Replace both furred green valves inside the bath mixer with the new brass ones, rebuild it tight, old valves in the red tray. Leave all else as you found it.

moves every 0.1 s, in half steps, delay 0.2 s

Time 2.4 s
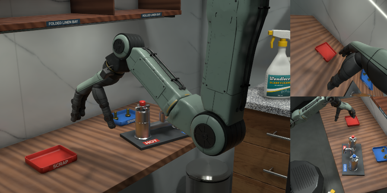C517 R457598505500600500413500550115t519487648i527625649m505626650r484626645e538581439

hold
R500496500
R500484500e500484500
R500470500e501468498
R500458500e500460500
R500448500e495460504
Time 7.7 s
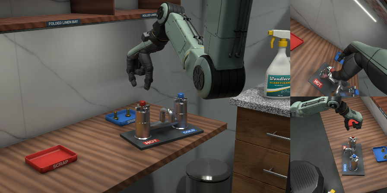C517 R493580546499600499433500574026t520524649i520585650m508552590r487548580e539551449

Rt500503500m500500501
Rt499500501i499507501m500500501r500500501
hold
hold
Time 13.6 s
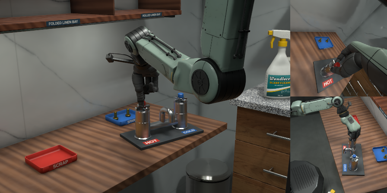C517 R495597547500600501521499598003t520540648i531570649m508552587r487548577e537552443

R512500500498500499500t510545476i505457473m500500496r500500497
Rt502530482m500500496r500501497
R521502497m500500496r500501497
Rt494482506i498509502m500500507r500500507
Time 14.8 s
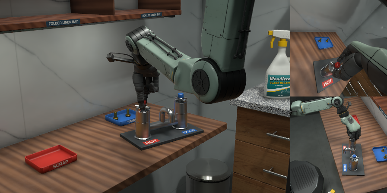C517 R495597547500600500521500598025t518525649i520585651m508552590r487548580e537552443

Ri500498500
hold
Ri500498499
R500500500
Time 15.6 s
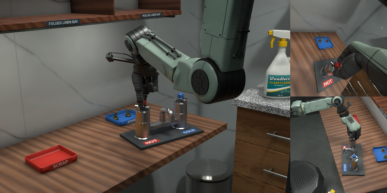C517 R495596547500600500521500598019t519529649i520582650m508552590r487548580e537552443

R502470501
R502482501i500501501
hold
hold
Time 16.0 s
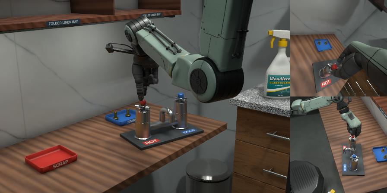C517 R495589547500600501521500598019t519529649i520582650m508552590r487548580e536552445

hold
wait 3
R500502500500494500500
R500502500500488500500
R500502500500486500500
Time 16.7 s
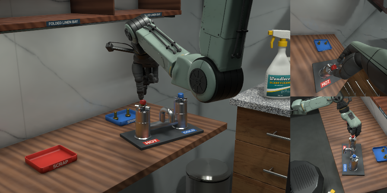C517 R495588547500600500520500598019t519529649i520583651m508552590r487548580e536552445

R500502500500484500500
R500502500500484500500
R500502500500484500500
R500502500500484500500
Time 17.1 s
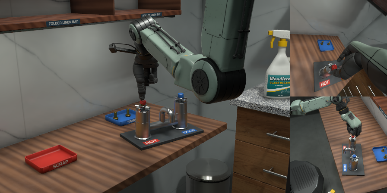C517 R495589547500600500509500600019t519529649i520583651m508552590r487548580e537552444

R500502500500484500500
R500502500500482500500
R500502500500482500500
R500502500502484501500
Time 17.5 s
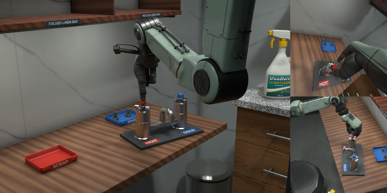C517 R495590547500600500496500600019t519529649i520583651m508552590r487548580e538552443

R500504500500484500500
R500504500500484500500
R500502500500484500500
R500502500499484502500
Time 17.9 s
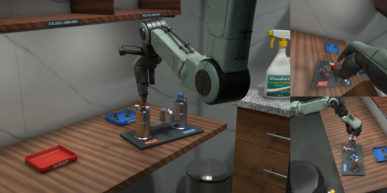C517 R495590547501600500483500598019t519529649i520583651m508552590r487548580e539552442

R500502500499484502500
R502502501500484500500
R500504500500484500500
R500510500500486500500
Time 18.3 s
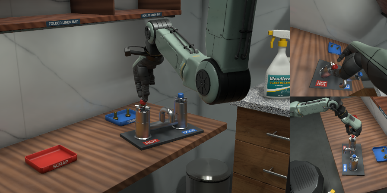C517 R495591547500600500471500596019t519529649i520583651m508552590r487548580e540552442

R500518500500490500500
R499524497
R499526497500498500500
R499518497
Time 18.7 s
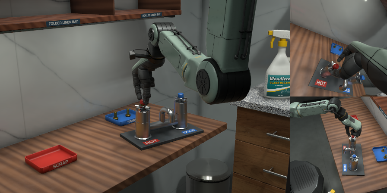C517 R495594547500600500462500592019t519529649i520583651m508552590r487548580e540552442

hold
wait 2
Rt500505500i500494500
Rt500508500i501491500
Rt500511500i501488500
